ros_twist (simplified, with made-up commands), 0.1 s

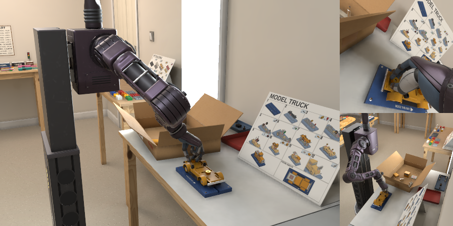R 335 -223 56, 1 0 -100, 96 -28 1, 10, tips 9 27 104, 20 43 104, 5 56 106, -8 35 47, -18 35 43. Base. Camera -216 -1262 575, 39 88 -28, 91 -41 -1

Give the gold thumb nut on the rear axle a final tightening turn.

twist: {linear: {x: -0.007, y: -0.006, z: 0.002}, angular: {x: 0.00, y: -0.01, z: 0.08}}
gripper: {position: 0.031}
thumb: {thumb_x: 0.010, thumb_y: 0.002, thumb_z: 0.003}
index: {index_x: -0.011, index_y: 0.046, index_z: -0.003}
middle: {middle_x: -0.002, middle_y: -0.012, middle_z: -0.002}
ring: {ring_x: 0.000, ring_y: -0.006, ring_z: 0.026}
little: {little_x: 0.000, little_y: -0.010, little_z: 0.016}
cmd_vel: {linear: {x: 0.000, y: 0.000}, angular: {z: 0.00}}
